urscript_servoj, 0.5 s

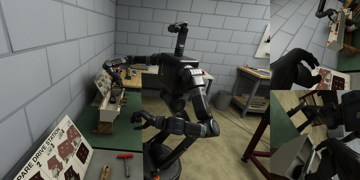R joints 71 54 -77 87 -55 91 39, 405 -214 249, 16 49 -85, -95 31 0, 51, tips 15 3 125, 16 92 126, 6 45 62, -10 43 56, -22 42 51. L joints -3 45 28 102 110 -73 -90, 418 379 301, 64 -30 -71, -15 85 -50, 22, tips 15 -28 125, 24 -65 126, 6 -65 126, -10 -40 66, -22 -39 59. Torso joints 351. Base. Camera 637 971 772, -30 -87 -40, -95 28 9
servoj([1.2333, 0.9397, -1.3393, 1.5239, -0.9537, 1.5896, 0.6771]) # right
rq_move(121) # right
set_thumb([0.015, 0.003, 0.125]) # right
set_index([0.016, 0.092, 0.126]) # right
set_middle([0.006, 0.045, 0.062]) # right
set_ring([-0.010, 0.043, 0.056]) # right
set_little([-0.022, 0.042, 0.051]) # right
servoj([-0.0605, 0.7811, 0.4890, 1.7717, 1.9124, -1.2725, -1.5680]) # left
rq_move(197) # left
set_thumb([0.015, -0.028, 0.125]) # left
set_index([0.024, -0.065, 0.126]) # left
set_middle([0.006, -0.065, 0.126]) # left
set_ring([-0.010, -0.040, 0.066]) # left
set_little([-0.022, -0.039, 0.059]) # left
set_torso([0.351])
set_base([0.000, 0.000, 0.0000])

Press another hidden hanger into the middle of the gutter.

servoj([1.2683, 0.9742, -1.3175, 1.5519, -0.9270, 1.6271, 0.7077]) # right
rq_move(110) # right
set_thumb([0.015, 0.000, 0.125]) # right
set_index([0.015, 0.094, 0.126]) # right
set_middle([0.006, 0.044, 0.070]) # right
set_ring([-0.010, 0.041, 0.062]) # right
set_little([-0.021, 0.040, 0.057]) # right
set_index([0.024, -0.066, 0.125]) # left
set_ring([-0.010, -0.040, 0.065]) # left
set_little([-0.021, -0.039, 0.059]) # left
set_base([0.000, 0.000, 0.0001])
